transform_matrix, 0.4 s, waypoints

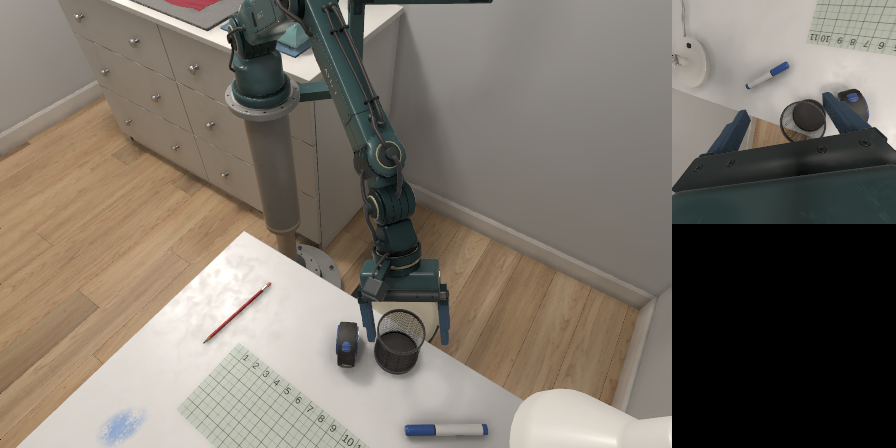R 646 177 154, 49 7 -87, -32 -91 -25, 102. Camera 914 23 789, -62 10 -78, 17 99 -1
matrix: 0.811 -0.316 0.492 0.646 -0.400 -0.914 0.071 0.177 0.427 -0.254 -0.868 0.154; gripper: 0.102

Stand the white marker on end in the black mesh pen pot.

matrix: 0.594 -0.621 0.511 0.675 -0.794 -0.556 0.247 0.171 0.131 -0.553 -0.823 0.166; gripper: 0.062
